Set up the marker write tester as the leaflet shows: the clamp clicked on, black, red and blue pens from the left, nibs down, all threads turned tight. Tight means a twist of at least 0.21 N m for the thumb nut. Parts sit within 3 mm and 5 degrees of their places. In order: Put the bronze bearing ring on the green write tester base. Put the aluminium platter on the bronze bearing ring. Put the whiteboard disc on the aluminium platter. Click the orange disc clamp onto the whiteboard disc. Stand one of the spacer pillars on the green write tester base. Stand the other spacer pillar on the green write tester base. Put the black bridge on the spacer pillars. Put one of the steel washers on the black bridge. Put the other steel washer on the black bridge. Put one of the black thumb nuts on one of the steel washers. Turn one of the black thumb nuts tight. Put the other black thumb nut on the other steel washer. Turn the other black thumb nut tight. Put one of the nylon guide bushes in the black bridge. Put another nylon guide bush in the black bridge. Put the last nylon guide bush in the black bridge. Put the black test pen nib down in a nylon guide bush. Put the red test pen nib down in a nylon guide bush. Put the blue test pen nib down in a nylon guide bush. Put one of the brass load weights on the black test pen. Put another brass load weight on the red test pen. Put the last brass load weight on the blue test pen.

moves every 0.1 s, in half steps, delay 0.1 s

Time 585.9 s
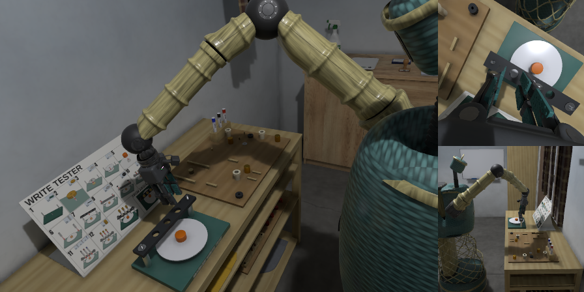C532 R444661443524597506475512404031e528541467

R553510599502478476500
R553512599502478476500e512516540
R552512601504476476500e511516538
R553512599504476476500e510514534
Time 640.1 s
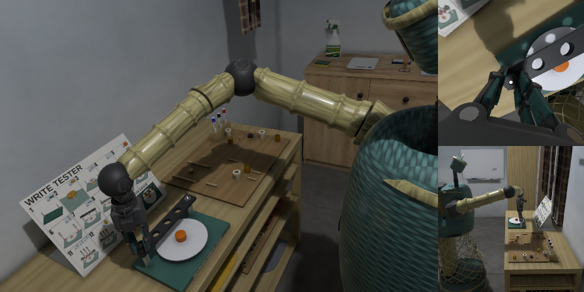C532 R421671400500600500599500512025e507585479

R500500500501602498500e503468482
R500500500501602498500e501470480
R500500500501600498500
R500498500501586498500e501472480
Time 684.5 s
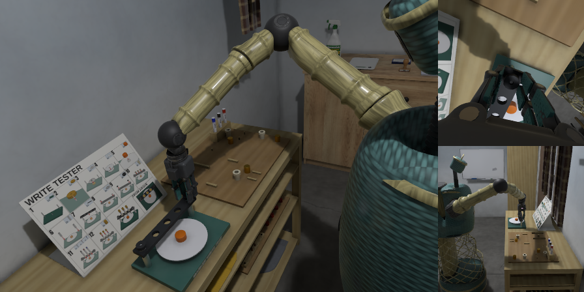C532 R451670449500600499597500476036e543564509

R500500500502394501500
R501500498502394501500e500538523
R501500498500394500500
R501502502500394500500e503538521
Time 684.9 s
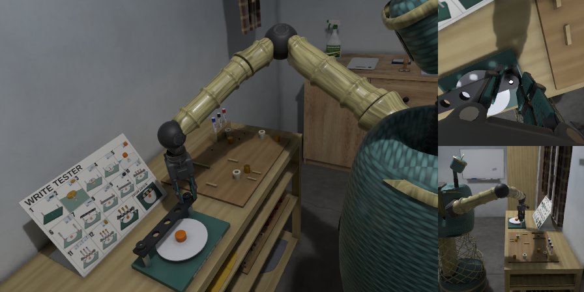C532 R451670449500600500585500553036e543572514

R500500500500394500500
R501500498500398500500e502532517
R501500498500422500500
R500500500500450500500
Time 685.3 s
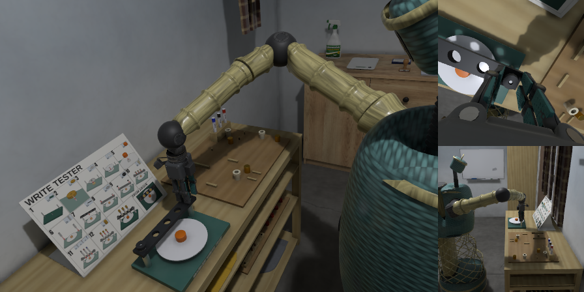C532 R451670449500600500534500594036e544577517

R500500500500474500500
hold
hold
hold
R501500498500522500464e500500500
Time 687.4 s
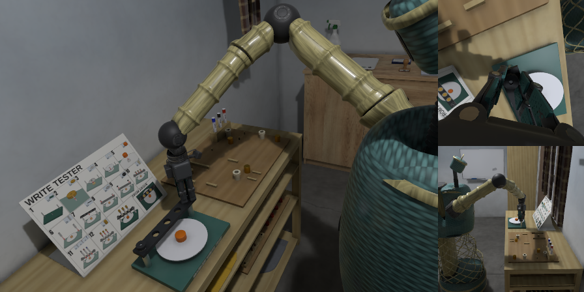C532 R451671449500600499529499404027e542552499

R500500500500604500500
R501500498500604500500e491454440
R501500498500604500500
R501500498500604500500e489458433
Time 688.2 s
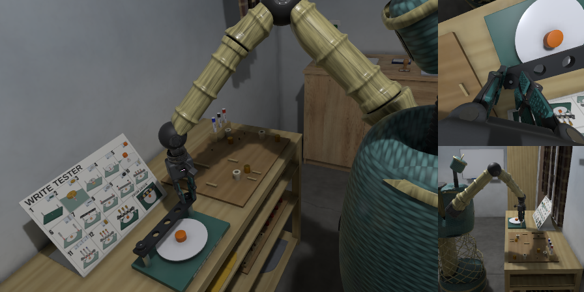C532 R451671450499600500407500463027e539534473

R499500496500546500500
R499500496500546500500
R499500496500546500500
R499500496500546500500
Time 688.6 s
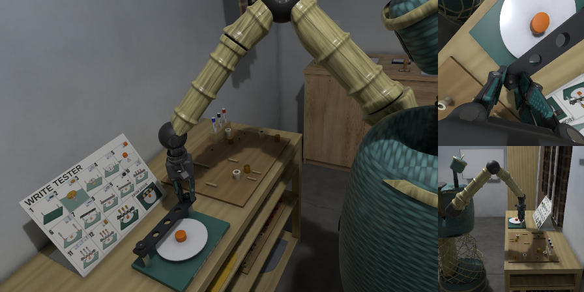C532 R451671450500600500400499503027e537530463

R499500496500546500500e492490467
R499500496500544500500
R499500496498538499500
R497500495498522499500
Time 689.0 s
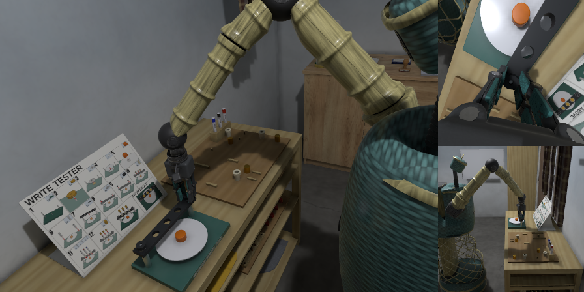C532 R451670450500600501406499533027e536528458

hold
hold
R500500500500500500500
hold
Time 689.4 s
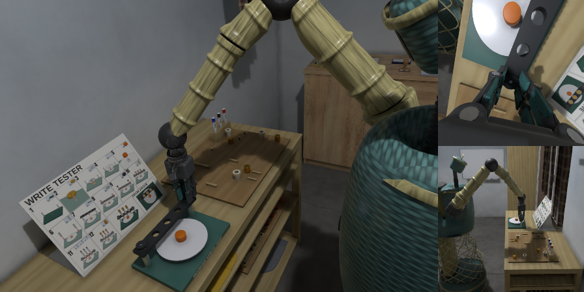C532 R451670450500600501410500543027e536528455

hold
hold
R500500500500500500500
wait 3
R500500500500496500510
R499500498500476500508
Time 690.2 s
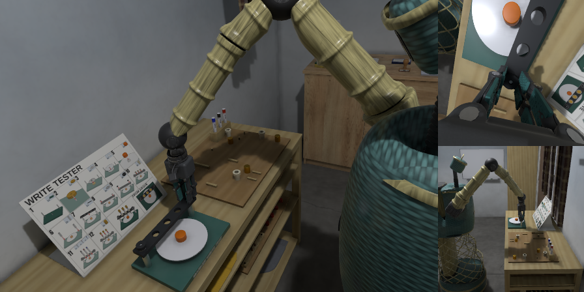C532 R451670450500600501410499543027e536528455

R499500496500454500500
R499500498500432500500e508518556
R500500500500416500500
R499500502500410500500e512528573
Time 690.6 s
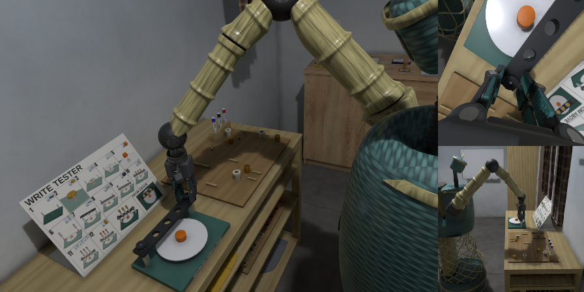C532 R451670449500600500401500512035e537530462

R500500500500410500500
R500500500500410500500e511534569
R500500500500410500500
R500500500500410500500e510538563
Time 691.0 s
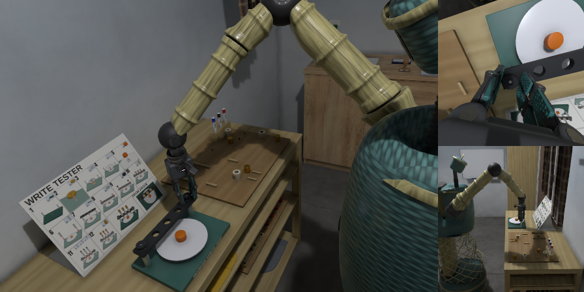C532 R451671449500600500415500447035e539536477

R501500498500414500500
R500500500500432500500e507532545
R500498500500454500500
R500500500500476500500
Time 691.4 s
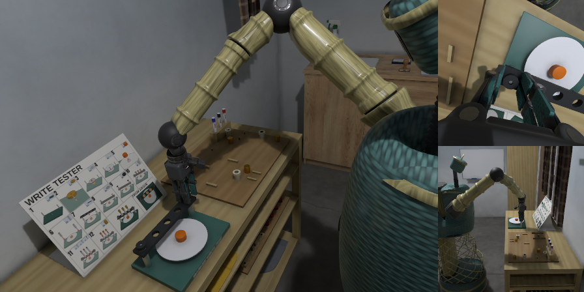C532 R451670449500600500462500408035e541544489

hold
R501500498
hold
R500500500500504500465
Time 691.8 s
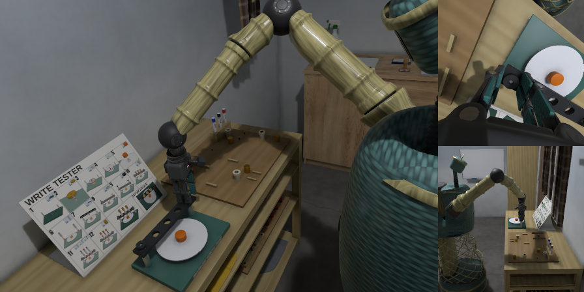C532 R451671449500600500472500404035e541545491

R500500500500522500500
R501498498500542500500e496482476
R501498498500554500500
R501498498500560500500e495476464
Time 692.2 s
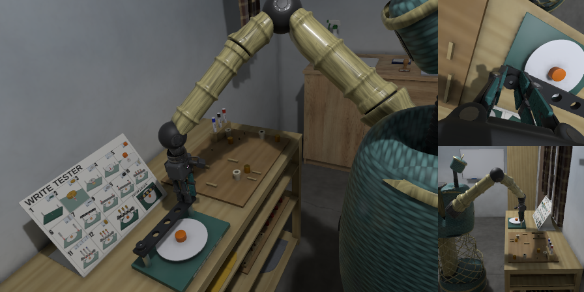C532 R451671449500600500457500410026e541543488

R501498498500560500500
R501498498500560500500
R501498498500560500500e492476459
R499498498500560500500
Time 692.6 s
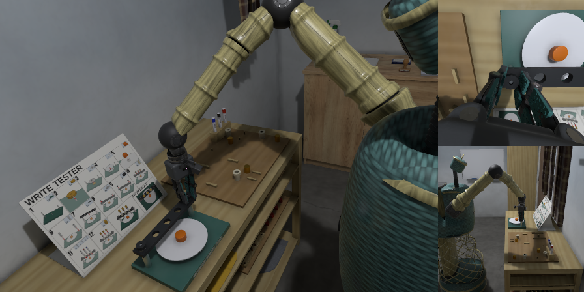C532 R451671450500600500422499437026e540537480

R499498498500560500500
R499500498500556500500e492482459
R499500498500542500500
R499500498500528500500
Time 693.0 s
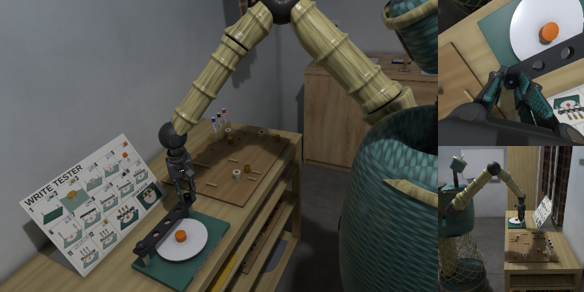C532 R451671450499600500403499477026e538533471

R499500498500522500500
R500500500500492500500
hold
hold
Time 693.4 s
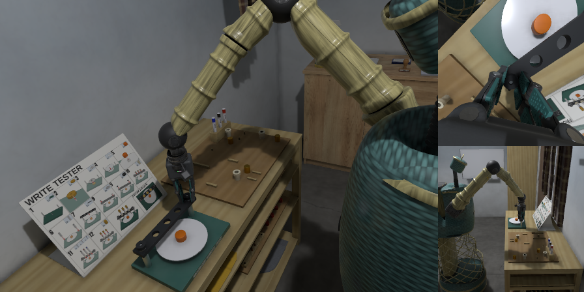C532 R451671450500600500401500485026e538532469

hold
hold
R498500499500522500500
R499500498500542500500e495490472
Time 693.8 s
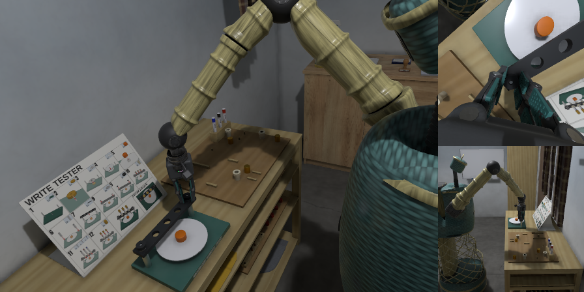C532 R451671450500600500401500486025e538531467

R499500498500542500500
R498500499500534500500
R498500499500534500500
R498500499500538500500
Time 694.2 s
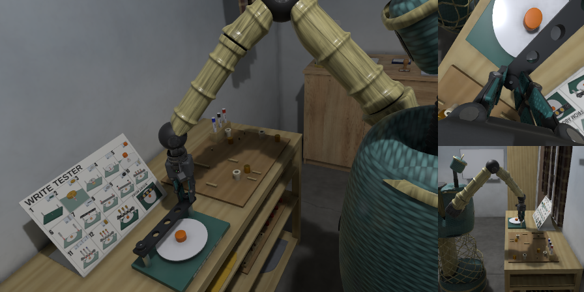C532 R451671450500600500401500511025e537530463

R498500499500526500500
R499500498500512500500
hold
hold
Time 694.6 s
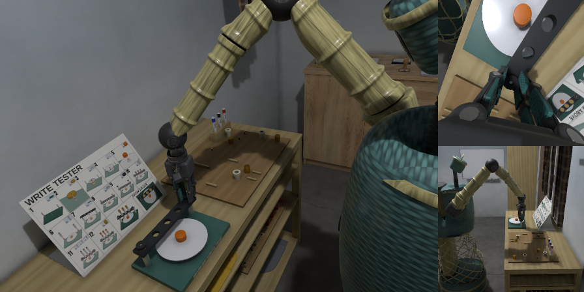C532 R451671450500600500404500527025e536529459

R500500500500500500500
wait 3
R501500498500500500521
hold
hold
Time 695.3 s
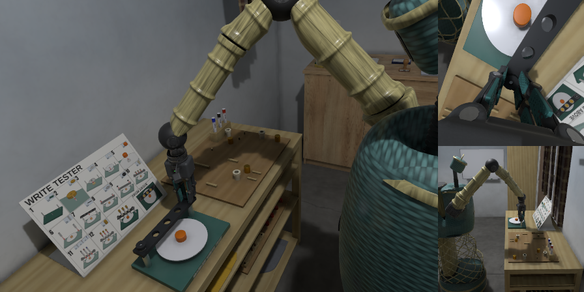C532 R451671450500600500404500527027e536529459

hold
R500496500
R500488500500502500500
R501478502
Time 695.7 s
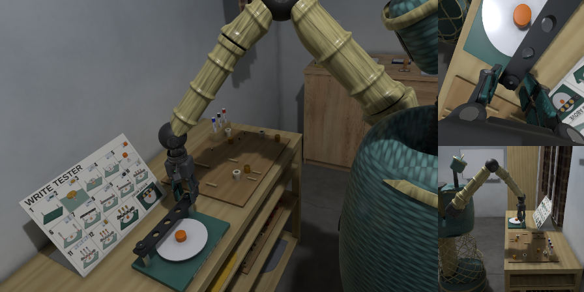C532 R451670450500600500404500527047e537528459

R510468511500496500500
R523466525500486500500
R537478541500476500500e546488547
R545492549500468500500e546496562
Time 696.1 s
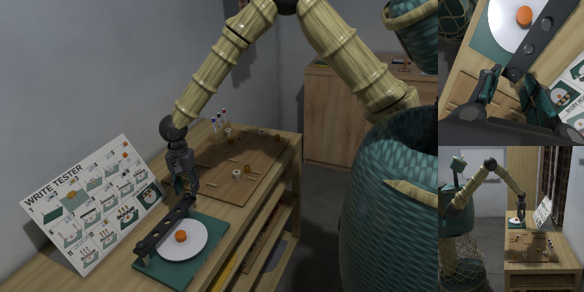C532 R455664453499600500402499521047e544525464

R546500553500464500500e545500564
R546502551500462500500e544504561
R545506549501462498500e542508559
R543508549502462499500e541510558
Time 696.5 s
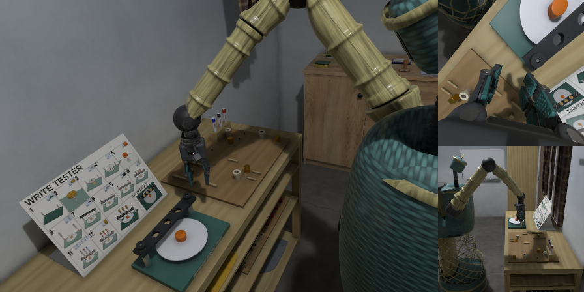C532 R465664464499600500400499494047e554526478

R542510546502464501500
R542512544500464500500
R542512544501462498500
R540514546501462498500
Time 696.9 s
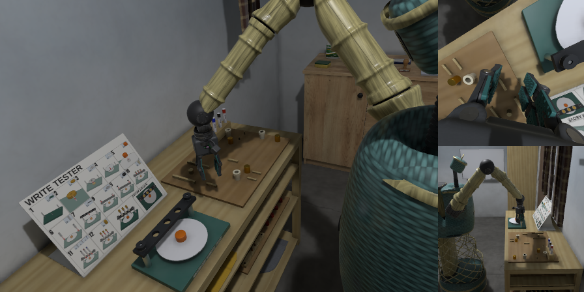C532 R473666473499600500405499469047e561527487

R540514546501462498500e543522557
R542516544500462500500e545524555
R544518547500464500500e546522551
R542518546502466501500e544524547
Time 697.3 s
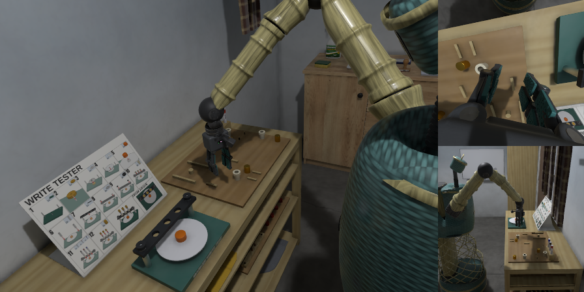C532 R483670484499600499420499440047e573533502

R537518541502470499500
R534518536501474498500
R527518530500478500500
R523520525500484500500
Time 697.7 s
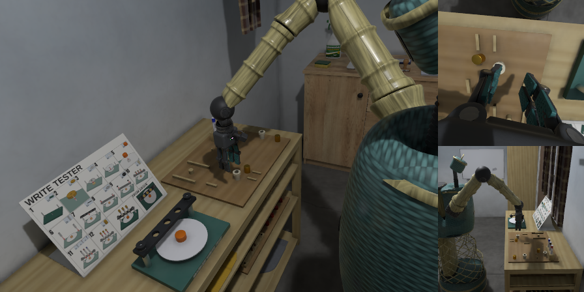C532 R491674493500600499435499424047e581538510

R516520517501490498500
R510516509502494499500e503512511
R503510503502496501500e502508509
R502506501e499502504
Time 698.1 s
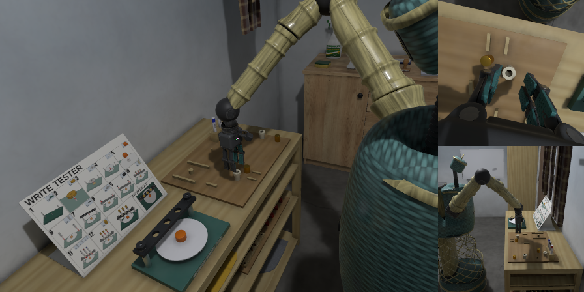C532 R494678496500600500441500420047e582540513

Re496500499
hold
hold
hold
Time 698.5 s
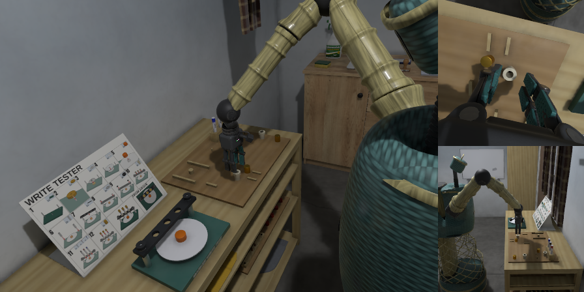C532 R494678497500600500441500419047e582540513

R502506501
R503514503500502500500
R503524503
R502530501
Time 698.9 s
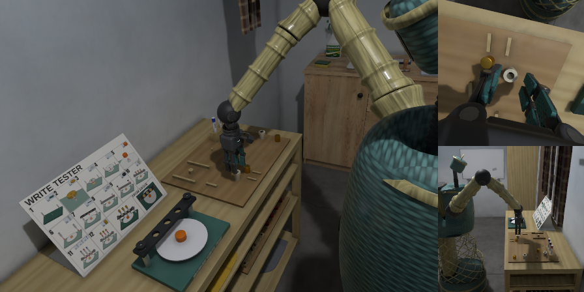C532 R494681497500600500440500420047e580541513

R502528501
R500520500
R500512500
R501508498
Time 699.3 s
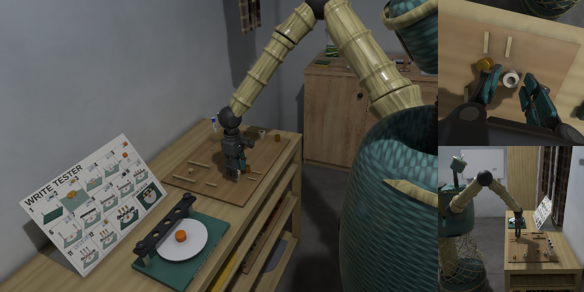C532 R494686497500600500440500420047e577543513

hold
hold
hold
R500500500500500500460
R500500500500500500460
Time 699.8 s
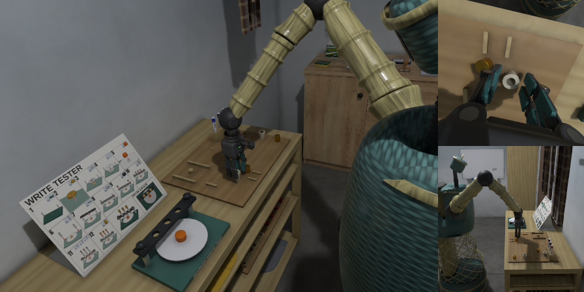C532 R495687497500600500440500420043e577543513

R500498500500500500460
R500500500500500500472
hold
hold
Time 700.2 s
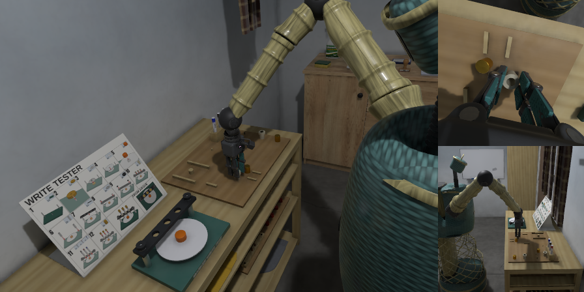C532 R495687497500600500440500420028e577543513

R501494498
R501486498
R497472495e516494500
R490456489e518490496
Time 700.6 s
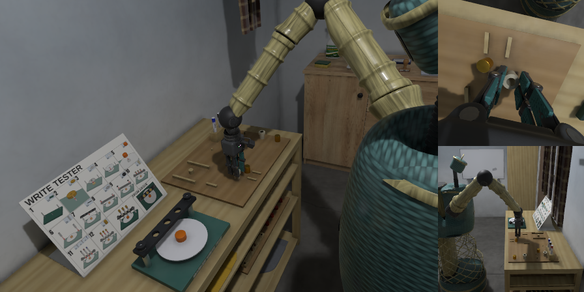C532 R495685497500600500440500420028e578542513

R479448472e504480485
R462446449e482476473
R446450430e463476461
R438454422e453480457
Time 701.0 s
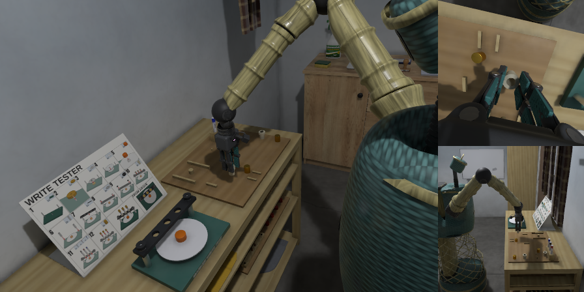C532 R487672487500600500440500420027e576537507

R437458417498500499500e450482456
R436460415e448484455
R434462414e446488455
R434466414e444490452
